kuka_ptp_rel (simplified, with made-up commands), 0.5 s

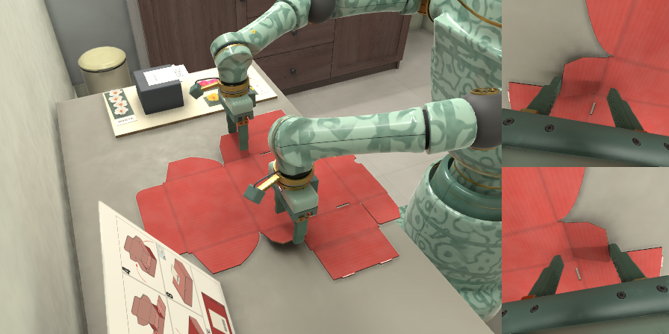R joints 109 12 -101 43 -109 99 -1, 698 -147 49, 1 6 -100, 0 -100 -6, 70. L joints 112 10 -112 40 -96 95 -1, 700 147 47, 0 -6 -100, 1 -100 6, 70. Torso joints 176. Base. Camera 965 678 703, -26 -71 -66, -93 36 -3

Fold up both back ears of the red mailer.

R: PTP_REL {A1 -3.54, A2 4.03, A3 3.08, A4 1.72, A5 2.33, A6 -4.42, A7 -0.89}
R: GRIP(69.6)
L: PTP_REL {A1 -3.06, A2 4.47, A3 2.79, A4 2.44, A5 2.01, A6 -4.48, A7 -0.63}
L: GRIP(69.5)
